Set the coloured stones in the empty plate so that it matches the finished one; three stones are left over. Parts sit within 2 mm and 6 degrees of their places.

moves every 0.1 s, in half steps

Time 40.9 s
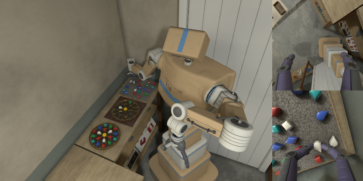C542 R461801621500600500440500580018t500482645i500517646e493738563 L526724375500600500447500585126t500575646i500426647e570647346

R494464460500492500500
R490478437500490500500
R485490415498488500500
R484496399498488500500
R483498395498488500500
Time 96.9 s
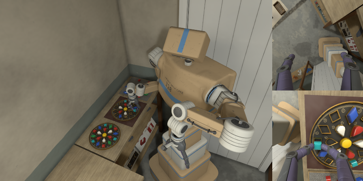C542 R464799525501600500411501546016t500484645i500516646e527748542 L526724375500600500447500585126t500575646i500426647e570647346

hold
R500498502
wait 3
R502510502
R502520500
R502522500
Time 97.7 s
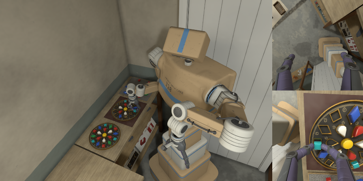C542 R464801525501600500411501546016t500484645i500516646e528749540 L526724375500600500447500585126t500575646i500426647e570647346

R502518500t500508497i500489496
R500510500t500503499i500496499
R500504502t500499500i500501500
Rt500497500i500503500
Rt500497500
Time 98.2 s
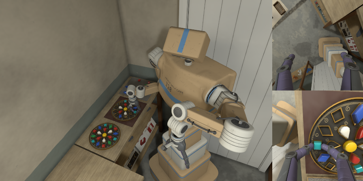C542 R464805525501600500411501546019t500482646i500517646e528749539 L526724375500600500447500585126t500575646i500426647e570647346

hold
hold
R502486500t500499500i500501500
R502472502i500502500
R499460510500496500500t500499500
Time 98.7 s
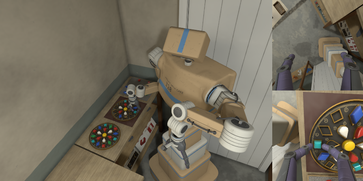C542 R464802525501600500411500546024t500479646i500520646e528749540 L526724375500600500447500585126t500575646i500426647e570647346

R494458521500494500500e484498522
R488470543500492500500e485500514
R483484570500490500500
R481494594500488500500
R481496606500488500500
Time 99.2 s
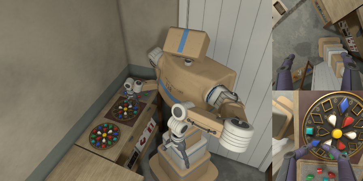C542 R461796536500600500408500540026t500479646i500521646e525749541 L526724375500600500447500585126t500575646i500426647e570647346

R488498616502486500500
R494498621502486500500
R506500620502488500500
R514498617502488500500
R526498616502488500500
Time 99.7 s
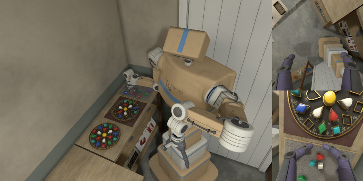C542 R459796569500600499404501528026t500479646i500521646e517749541 L526724375500600500447500585126t500575646i500426647e570647346

R536498615502488500500
R547498612502486500500
R555498603504486500500
R566498600504488500500
R574498597502488500500
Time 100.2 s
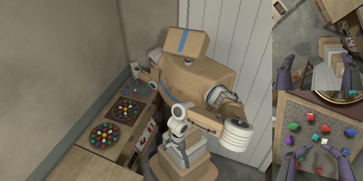C542 R472796597500600499401500517026t500479646i500521646e512748546 L526724375500600500447500585126t500575646i500426647e570647346

R581500588502488500500
R587504582502486500500
R584510572502486498500
R576516559502488498500
R559514542504490498500
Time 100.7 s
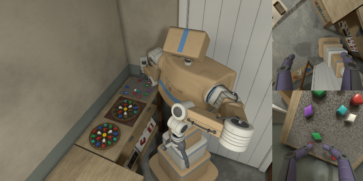C542 R492798616500600499400500506026t500479646i500521646e512746553 L526724375500600500447500585126t500575646i500426647e570647346

R539512526504492500500
R519506512502496500500
hold
hold
hold
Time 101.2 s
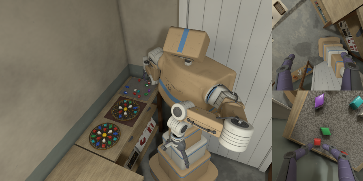C542 R497800620500600500400500502026t500479646i500521646e512746555 L526724375500600500447500585126t500575646i500426647e570647346

hold
hold
R504498500
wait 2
R502496500
hold
R502500498
R502510496500498500500
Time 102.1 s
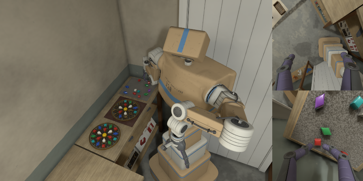C542 R497800620500600500400500502026t500479646i500521646e512746554 L526724375500600500447500585126t500575646i500426647e570647346

R502520496
R500522498
R500516500t500504500i500496500
R502508500
R502502500t500504500
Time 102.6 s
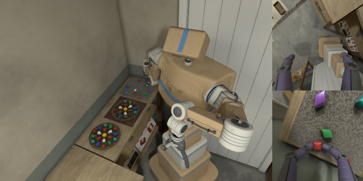C542 R497805619500600500400500501021t500481646i500519646e511746554 L526724375500600500447500585126t500575646i500426647e570647346

Rt500504500i500496500
Rt500501500i500498500
Rt500504498i500492497
Rt500508497i500486495
R502496500t500510496i500485494
R502486500t500510496i500485494
R502472500
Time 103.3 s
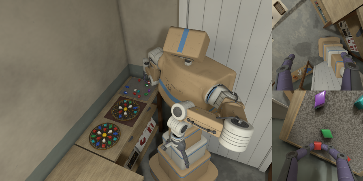C542 R497804619500600500400500501016t500484645i500516646e511746554 L526724375500600500447500585126t500575646i500426647e570647346

R497462494500506500500t500510496
R487458487500514500500
R469468473498524500500
R452480459498530500500
R436490440500532500500
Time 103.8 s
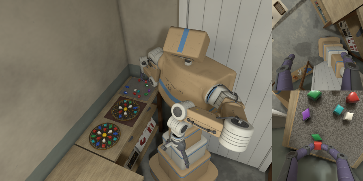C542 R488796612501600500402501520016t500484645i500516646e513747552 L526724375500600500447500585126t500575646i500426647e570647346

R428496427500534502500
R431498416498534502500e512508475
R435498412498534502500
R442498407500534500500
R450498403498534500500
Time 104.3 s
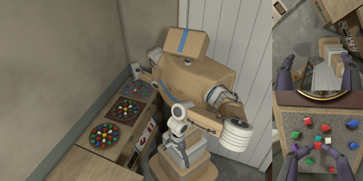C542 R471796589501600501413501549016t500484645i500516646e517749546 L526724375500600500447500585126t500575646i500426647e570647346

R458498398498534502500
R463498395498534502500
R473498394498534502500
R481498395498532500500
R488504403498534500500
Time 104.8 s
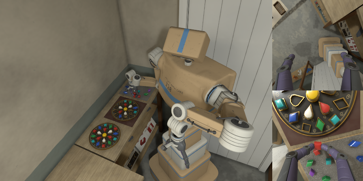C542 R464796564501600500429500570016t500484645i500516646e523749543 L526724375500600500447500585126t500575646i500426647e570647346

R495508414498534502500
R500512438498528502500
R500510458498520500500
R500506480498512500500
hold
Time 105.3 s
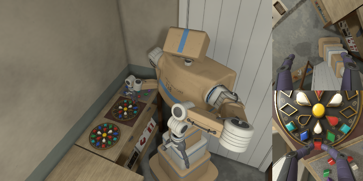C542 R463799549501600500447501585016t500484645i500516646e526748543 L526724375500600500447500585126t500575646i500426647e570647346

hold
hold
R502510500
R502520498500498500500
R502522498
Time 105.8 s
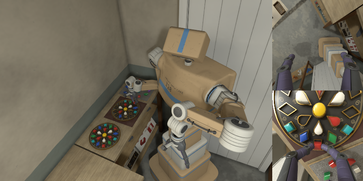C542 R463802549500600499446501584016t500484645i500516646e526749540 L526724375500600500447500585126t500575646i500426647e570647346

R502518500t500507497i500489496
R502510502t500503499i500496499
R502504502t500499500i500501500
Rt500497500i500503500
hold
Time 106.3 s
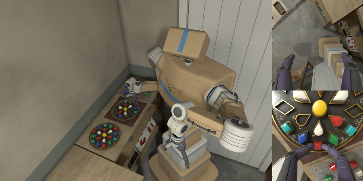C542 R463805549500600499446501584021t500481645i500519646e526749538 L526724375500600500447500585126t500575646i500426647e570647346

hold
Rt500499500i500501500
R500496500t500498500i500501500
R500486500t500498501i500502501
R502474502
R505462508
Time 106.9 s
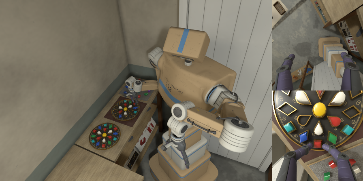C542 R463801549500600500446500584026t500479646i500521647e526749540 L526724375500600500447500585126t500575646i500426647e570647346

R508458517
R516468535
R528484554
R541494568e519496504
R552498575e522496500
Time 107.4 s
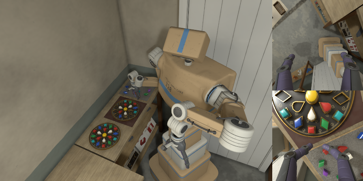C542 R469796561500600499446501584026t500478646i500521647e529748544 L526724375500600500447500585126t500575646i500426647e570647346

R562500576
R568504572502502500500
R566510558
R561516546
R547516531
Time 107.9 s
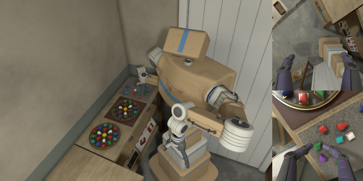C542 R484798576500600499447500585026t500478646i500521647e534748539 L526724375500600500447500585126t500575646i500426647e570647346

R532514521
R515508511
hold
hold
R502498502
R502500502
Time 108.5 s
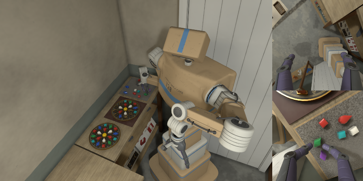C542 R488800578500600500447500585026t500478646i500521647e534748536 L526724375500600500447500585126t500575646i500426647e570647346

R502512500
R502524500500502500500
R502524500
R502516500t500505500i500494500
R500508500
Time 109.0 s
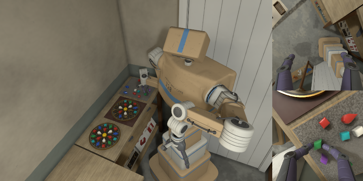C542 R488804578500600500447500585026t500479646i500521647e531749533 L526724375500600500447500585126t500575646i500426647e570647346

R500504500t500505500i500494500
Rt500501499i500497499
R502500502t500505498i500492497
Rt500509496i500486494
Rt500512496i500483493
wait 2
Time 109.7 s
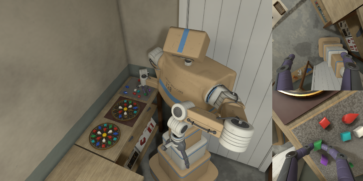C542 R488806578500600500447500585017t500483646i500516646e530749532 L526724375500600500447500585126t500575646i500426647e570647346

R502486500
R500472502
R492462501
R482458500
R459466494500498500500
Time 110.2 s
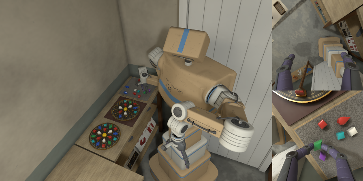C542 R486799578500600500447500585017t500483646i500516646e534748538 L526724375500600500447500585126t500575646i500426647e570647346

R435480491
R410490483
R395496474
R392496467498498500500
R395496458
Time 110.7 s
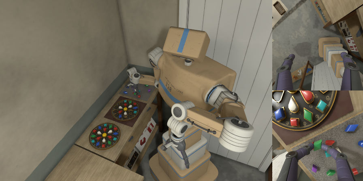C542 R463797572501600500446501584017t500483646i500516646e520748547 L526724375500600500447500585126t500575646i500426647e570647346

R400496450
R402496444
R407496435500498502500
R414496428
R420496422498498502500
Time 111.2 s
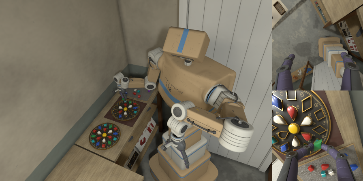C542 R440796559502600500445501584017t500483646i500516646e499747545 L526724375500600500447500585126t500575646i500426647e570647346

R425498419
R436502420
R449508429500498502500
R464510445
R478510462
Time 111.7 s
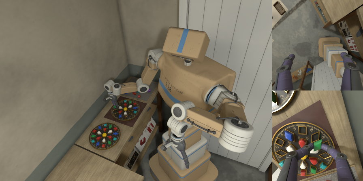C542 R422798539501600500444500583017t500483646i500516646e486744535 L526724375500600500447500585126t500575646i500426647e570647346

R492504483
R499500494498500502500
hold
hold
R504508500
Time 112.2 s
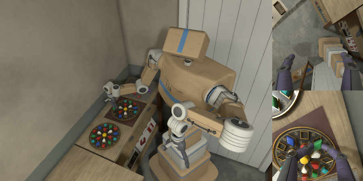C542 R420799535501600500444501583017t500483646i500516646e485743533 L526724375500600500447500585126t500575646i500426647e570647346

R504518498
R504520498
R504518498500498500500t500508497i500488496
R502510500t500503499i500496499
R502502500t500499500i500501500
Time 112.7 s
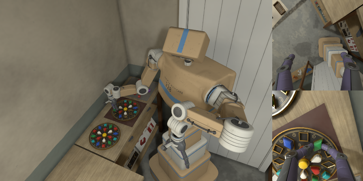C542 R421804535501600500443501582018t500483646i500517647e485744530 L526724375500600500447500585126t500575646i500426647e570647346

R502500502t500497500i500503500
Rt500496500i500504500
hold
hold
R502484500t500499500
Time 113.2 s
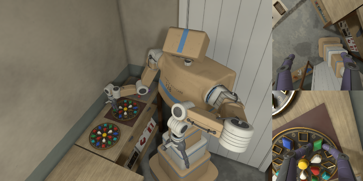C542 R421805535501600500443501582026t500478646i500521647e485744530 L526724375500600500447500585126t500575646i500426647e570647346

R502470502
R505460510500504500500
R508458517500508500500
R516468541500514500500
R525484566500518500500
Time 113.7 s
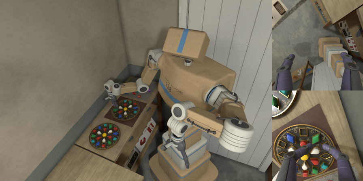C542 R421797538500600500447500585027t500478646i500522647e486744536 L526724375500600500447500585126t500575646i500426647e570647346

R533494587500518500500
R538496601500518500500
R539496605500518500500
R539498607500518498500
R539506607500518498500
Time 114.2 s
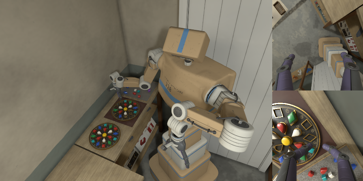C542 R430796562500600499462501592027t500478646i500522647e491744545 L526724375500600500447500585126t500575646i500426647e570647346

R539512607502520500500
R536514595502518500500
R531516583502518500500
R524514562502516500500
R516512539502512500500
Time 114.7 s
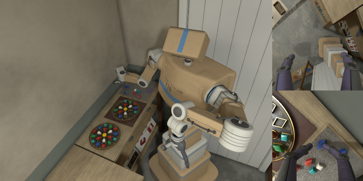C542 R439800588500600499479501598027t500478646i500522647e490743549 L526724375500600500447500585126t500575646i500426647e570647346

R508506521
hold
hold
hold
R502506498502500500500
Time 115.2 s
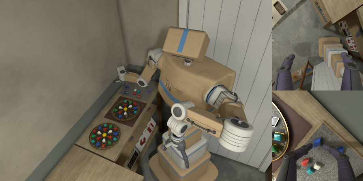C542 R440801591500600499482501598027t500478646i500522647e489742550 L526724375500600500447500585126t500575646i500426647e570647346

R502516496
R502516496502498500500
R500510498t500505500i500494500
R502504500
R502502500t500505500i500494500
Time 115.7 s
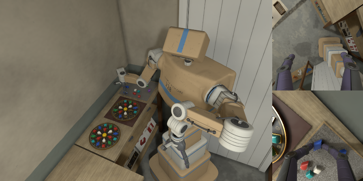C542 R440805590501600501481500598021t500481646i500518647e489742548 L526724375500600500447500585126t500575646i500426647e570647346

Rt500501500i500498499
R502498500t500504498i500492497
Rt500508497i500486495
Rt500511495i500483493
R502494500t500511496
R502484500
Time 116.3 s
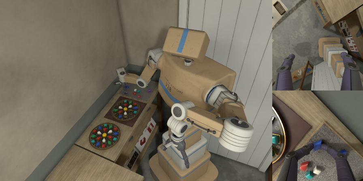C542 R440805590501600501481500598017t500483646i500516646e489742548 L526724375500600500447500585126t500575646i500426647e570647346

R502472500500502502500t500511496
R501460494500508502500
R498456484500516500500
R493468467500524500500
R489482447498530500500
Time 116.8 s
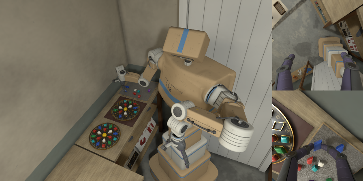C542 R439797587500600501491499600017t500483646i500516646e492743551 L526724375500600500447500585126t500575646i500426647e570647346

R485492429498534500500e498500496
R482496417498536500500e495500492
R479498416498534500500
R481498413498534500500
R482502423498534500500
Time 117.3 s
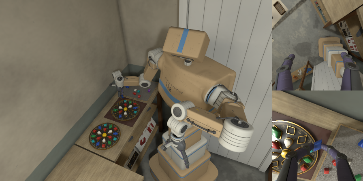C542 R434797568500600501519499598017t500483646i500516646e491743549 L526724375500600500447500585126t500575646i500426647e570647346

R485508433498534500500
R489510449498530500500
R495510468498522500500e495504474
R498504484
hold
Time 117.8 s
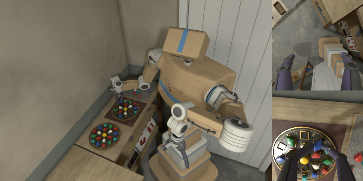C542 R431800555500600500544500590017t500483646i500516646e489744543 L526724375500600500447500585126t500575646i500426647e570647346

hold
hold
R502508500
R502518500
R502520500
